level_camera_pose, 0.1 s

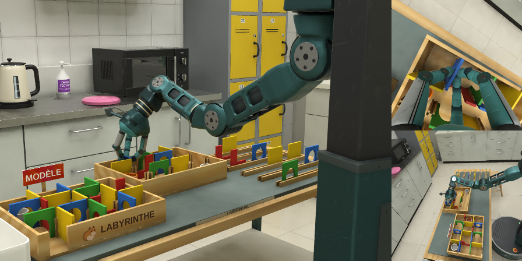R -213 400 1517, -27 94 21, 73 6 68, 6, tips 0 -16 154, 8 4 151, -8 5 152. Base. Camera 486, 0 20 98, 100 0 0
R447600629473594521573506568006t500500500i500500500m500500500 B500500500

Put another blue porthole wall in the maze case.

R447597629473594521573506568016t500495499i506504500m493504500
